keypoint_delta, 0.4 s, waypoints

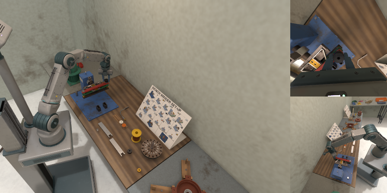R -241 1006 1251, 0 100 0, 100 0 0, 33. Base. Camera 2033, 6 68 73, 100 -9 0

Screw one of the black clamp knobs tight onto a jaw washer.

R501501501541500515461500484 B500500500
